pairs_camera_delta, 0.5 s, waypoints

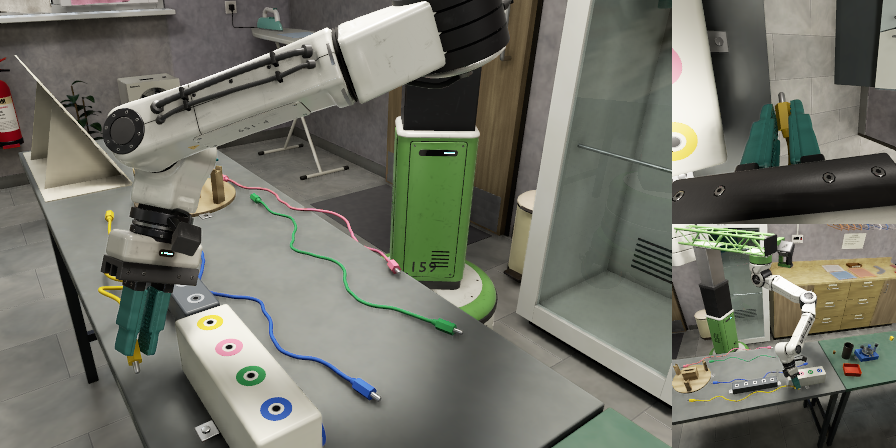R -227 135 622, -20 98 -2, -67 -15 -73, 15. Base. Camera 1300, 0 -90 -43

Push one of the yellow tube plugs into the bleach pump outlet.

position x=+39 y=-40 z=+11 rotation rx=+13.8 ry=-25.0 rz=+17.0 grip=-15 | base forward=+0 left=+0 turn_left=+0.0
